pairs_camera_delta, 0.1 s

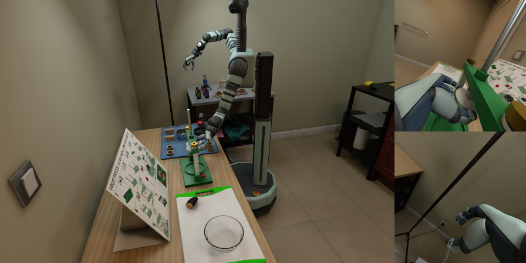R -67 -512 1862, 0 93 37, -100 0 0, 40, tips 12 13 104, 20 66 105, 6 66 105, -8 34 55. L -12 74 1075, -81 52 -25, -48 -36 80, 36, tips 11 -6 104, 13 -71 106, 5 -37 53, -8 -35 48. Base. Camera 1529, -7 -89 -45

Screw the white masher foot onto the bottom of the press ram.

R: position x=+0 y=+0 z=+0 rotation rx=+0.0 ry=+0.0 rz=+0.0 grip=-1 thumb thumb_x=+0 thumb_y=+0 thumb_z=+0 index index_x=+0 index_y=+0 index_z=+0 middle middle_x=+0 middle_y=+1 middle_z=+0 ring ring_x=+0 ring_y=+0 ring_z=+0 | L: position x=-1 y=-1 z=+2 rotation rx=-0.7 ry=-8.3 rz=-4.9 grip=-15 thumb thumb_x=+2 thumb_y=-16 thumb_z=-1 index index_x=+1 index_y=+14 index_z=-1 middle middle_x=+0 middle_y=+0 middle_z=+0 ring ring_x=+0 ring_y=-1 ring_z=-1 | base forward=+0 left=+0 turn_left=+0.0
